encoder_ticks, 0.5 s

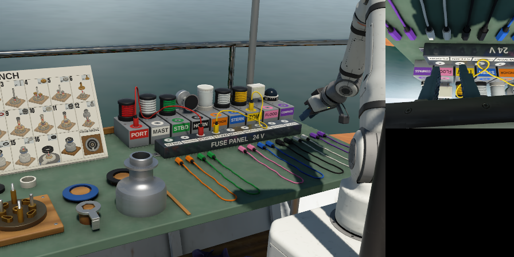R joints 37 28 119 -75 -25 40, 584 -284 961, 72 -3 -69, -4 100 -9, 28. Torso joints 497. Camera -517 771 1429, 82 -46 -34, -48 -88 3
2473,2367,3397,1199,1759,2506,28,497

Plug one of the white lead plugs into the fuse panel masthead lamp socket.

2476,2446,3350,1207,1744,2544,28,497
